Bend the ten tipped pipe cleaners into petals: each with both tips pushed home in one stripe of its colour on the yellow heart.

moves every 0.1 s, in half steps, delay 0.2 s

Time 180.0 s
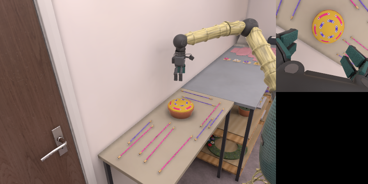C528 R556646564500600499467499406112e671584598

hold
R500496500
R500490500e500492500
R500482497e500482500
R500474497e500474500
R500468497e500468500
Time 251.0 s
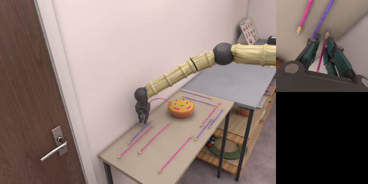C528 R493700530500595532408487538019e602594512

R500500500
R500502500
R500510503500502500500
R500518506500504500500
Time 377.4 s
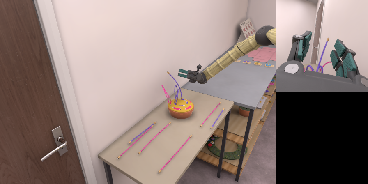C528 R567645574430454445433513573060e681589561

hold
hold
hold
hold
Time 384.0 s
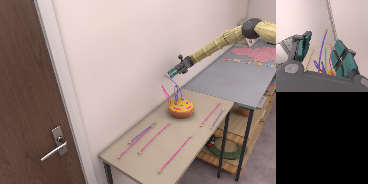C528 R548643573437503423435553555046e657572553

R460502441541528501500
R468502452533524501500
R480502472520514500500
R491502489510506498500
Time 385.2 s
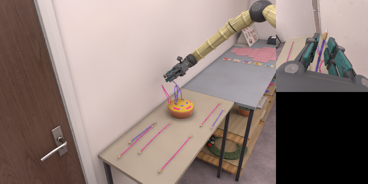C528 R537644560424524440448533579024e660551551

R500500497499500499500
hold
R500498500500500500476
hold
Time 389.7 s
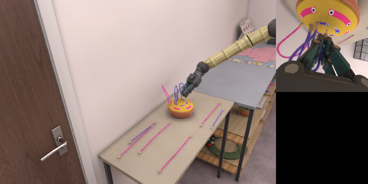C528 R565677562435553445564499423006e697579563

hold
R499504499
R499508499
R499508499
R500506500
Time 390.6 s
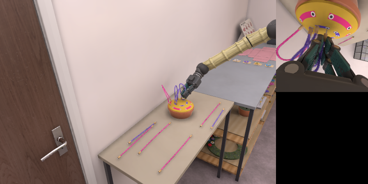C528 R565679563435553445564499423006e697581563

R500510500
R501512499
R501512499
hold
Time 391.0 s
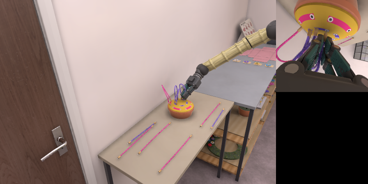C528 R565681563435553445564499423006e696582563

hold
R500516500
R500524500
R501530499
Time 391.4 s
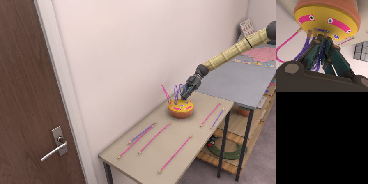C528 R565681562435553445564499423006e696583563

R501534499
R500530500501500496500
hold
hold
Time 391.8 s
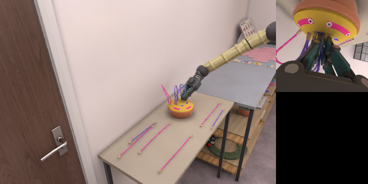C528 R565683562435553445564499423006e695584563

R501512501
R501500501501500499520
R501498501
hold
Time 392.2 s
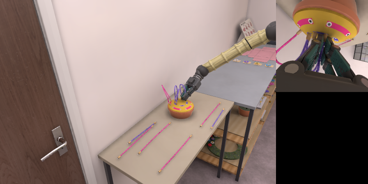C528 R565683563436554446564499423010e695583563

hold
R500498503500500500497
R513492513
R529486525
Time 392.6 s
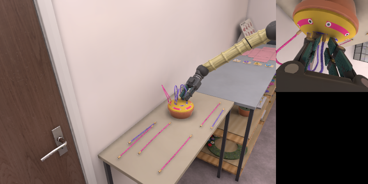C528 R565683563436554445564499423023e696583563

R544482538
R554480545
R546484539
R530490527
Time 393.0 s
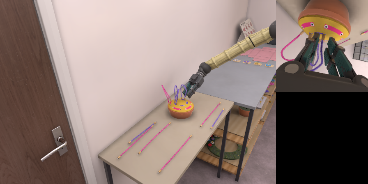C528 R574679570436554446564499423024e703581563

R514494511
hold
hold
hold
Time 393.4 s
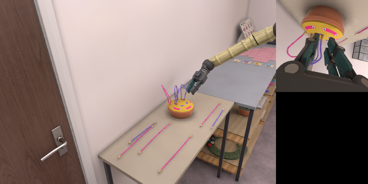C528 R579678574436554445564499423024e706580563

R510480507
R523458517500502497506
R530444518497504494500
R530440515494508489516
R527456507490516479500
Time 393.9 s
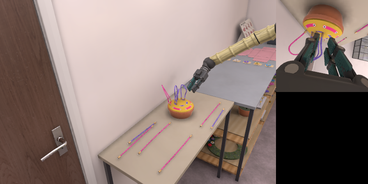C528 R582672577436554446563498422028e711575563

R523472497486522469500
R524490490480530461500
R522500486478536456500e484432490
R522506483480536458500
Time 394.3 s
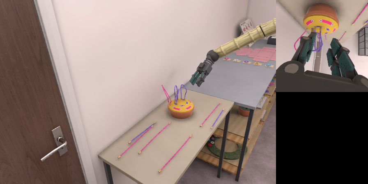C528 R588664578439561449549479416040e715564561

R521506484483536458500
R522508486483538458500
R524506484484542459500
R525506483484544459500
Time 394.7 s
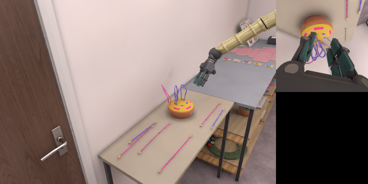C528 R593665574446572455513455412040e710549559

R524504484485546461500
R524506484487548462500
R524508484488548461500
R524508484490548462500
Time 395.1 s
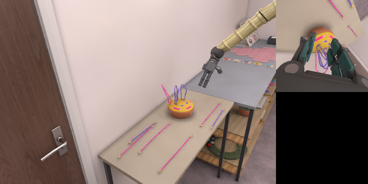C528 R600667571456582464462447424040e700533553

R524506484493550465500
R529506481493552468500
R534506480494554469500
R539510477495554468500
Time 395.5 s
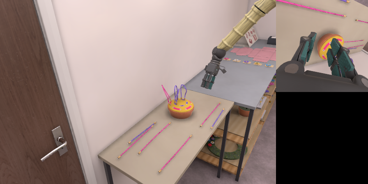C528 R605668568465589472428455446040e684519544

R539510474497554469500
R542510471500556472500
R545512471501556473500
R546512473501554476500
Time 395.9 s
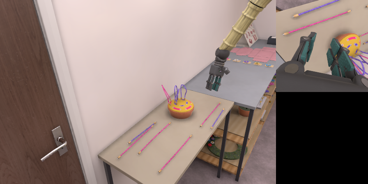C528 R613670563476595481405473485040e668509533

R542512474503552477500
R539518474505554480500
R537528477508554480500
R528546483507548482500
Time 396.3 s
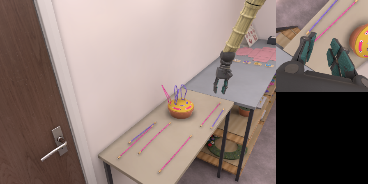C528 R623673557487599490404490526040e652505522

R515562487505540486500
R507574493503526491500
R503572497503514494500
R501554499
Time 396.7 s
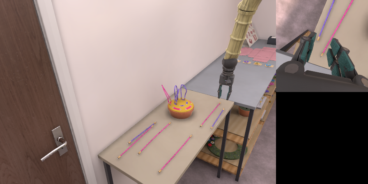C528 R628687553498600497419499558040e638514520

R499532496
R500512497
R500502500
hold
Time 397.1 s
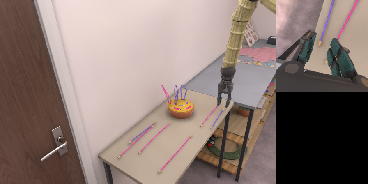C528 R628695553499600498420500560040e635521523

hold
R499514496500500500490
R500530494500500503479
R499540496
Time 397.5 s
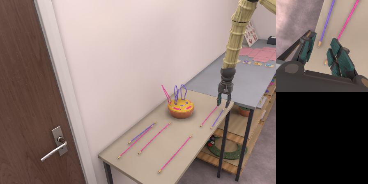C528 R628696553499600499420500560040e635522524

R499540499
R499534496
R499526496
R500516497
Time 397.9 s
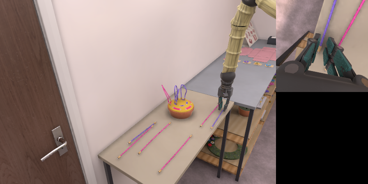C528 R628704553498600498420499560019e636530529

R501508499
hold
R500510500499500501481
hold
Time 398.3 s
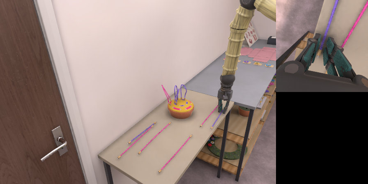C528 R628707552498600499420499560019e636531530

hold
R496508501
hold
hold
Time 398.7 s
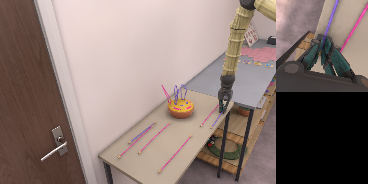C528 R628707552498600499420499560007e636531530

hold
hold
R500486503501502504500
R500464506504508507500
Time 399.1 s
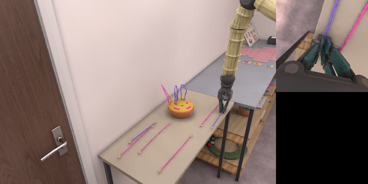C528 R628707552498600499420499560007e636531530

R504440507509520514500
R504428507514528522500
R504434507513528527500
R503446508510526527500e663478550
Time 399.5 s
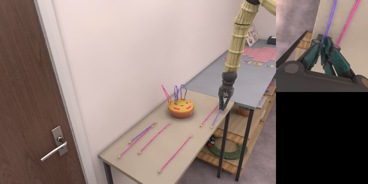C528 R629698553490599505427489568007e655520535

R500452508510526527500e655494542
R497452506510526530500e659510538
R496452501507526532500e662524535
R497452500505526535500e656534529
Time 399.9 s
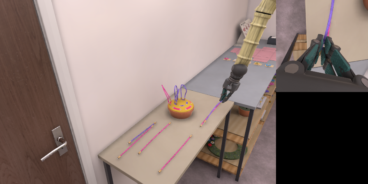C528 R629686555473595517447470579007e690518544

R490458499503526540500e647552527
R480466495502526544500e639574527
R472474486499526547500e626596525
R460480481496524552500e611616527
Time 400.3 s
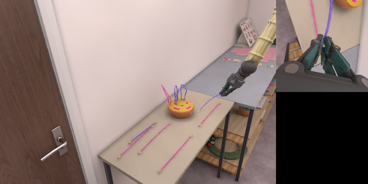C528 R627676555452583528475456586007e722528550

R457486478494522555500e588624524
R457488478489520554500e565616519
R459492476488516552500e540602517
R459494476486510551500e513586515
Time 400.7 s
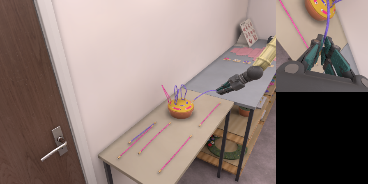C528 R619671551430561537509456589007e739552555

R457494475485508550500e486566517
R453496474484506551500e448546522
R446498469481504551500e410536524
R437500467484498548500e393532524
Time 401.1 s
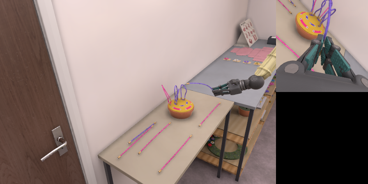C528 R610669547415536540532473591007e736566558

R435502467488496544500e398550518
R429510473492496537500e407556515
R425518482496496527500e403554508
R424524492500496517500
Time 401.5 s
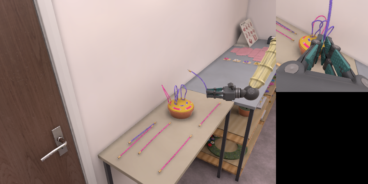C528 R594669540407505537537497593007e714576563

R426528504501496507500
R442524508
R465518507
R483512503
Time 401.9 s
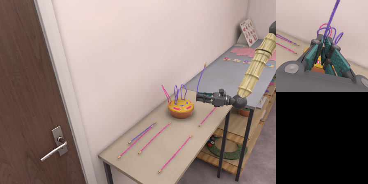C528 R579674541406497535535500594007e697583563

R494504500500500500500
hold
hold
hold
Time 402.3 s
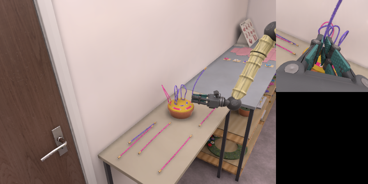C528 R576675542406497535535500594007e694584563

R479504507
R455508515
R448514516500500497500
R453516513
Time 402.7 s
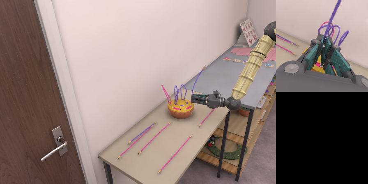C528 R573676543406497534534500594007e690584562

R470514507
R486512506
R494508503
R497506500
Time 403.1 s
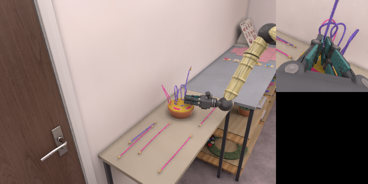C528 R565680546406498534535500594007e684586561

R500506497
R500508497
R500512500
R500514500500500497500
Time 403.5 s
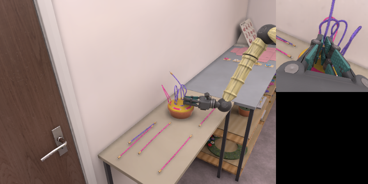C528 R564681546406498534534500594007e683587561

hold
hold
R500508500
hold
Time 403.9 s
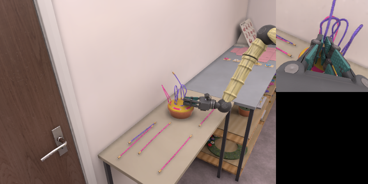C528 R564682546406498534534499594007e683588561

hold
R500514500497500497500
R500522500497500494500
R500528500
